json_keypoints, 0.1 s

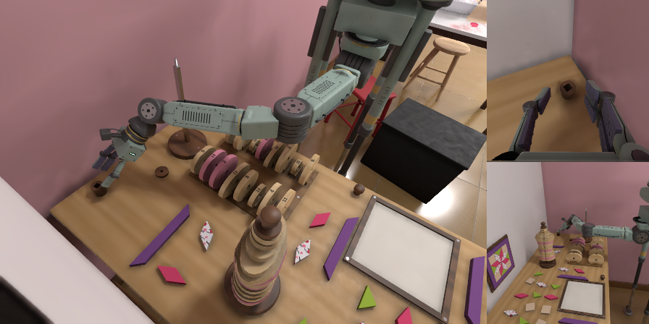R 837 -543 66, 61 -42 -67, -57 -82 0, 60. Base. Camera 1107 -5 695, -60 -24 -76, -43 90 6
{"arm": {"points": [763.2, -492.9, 146.0, 859.5, -510.3, 65.8, 813.9, -576.3, 65.5]}, "base": [0.0, 0.0, 0.000]}

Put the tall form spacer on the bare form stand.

{"arm": {"points": [767.0, -495.5, 139.5, 861.5, -515.4, 59.3, 819.4, -576.5, 59.1]}, "base": [-0.2, 0.1, 0.000]}
